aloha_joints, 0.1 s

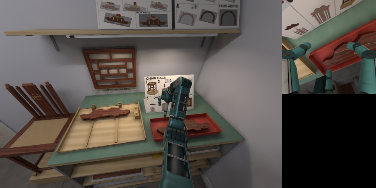R joints -48 61 74 33 -108 140, 420 454 125, 3 -2 -100, 27 -96 3, 110, tips 0 -64 152, 55 32 152, -55 32 152. Torso joints 497. Base. Head 67 36. Camera 65 80 607, 32 74 -59, 92 -39 0
[-0.839, 1.069, 1.288, 0.571, -1.883, 2.438, 0.75, 0.000, -0.064, 0.152, 0.055, 0.032, 0.152, -0.055, 0.032, 0.152, 0.497, 0.000, 0.000, 0.000, 1.168, 0.628]

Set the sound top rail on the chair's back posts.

[-0.842, 1.070, 1.286, 0.568, -1.882, 2.439, 0.75, 0.000, -0.064, 0.152, 0.054, 0.031, 0.152, -0.056, 0.032, 0.152, 0.497, 0.000, 0.000, 0.086, 1.166, 0.628]
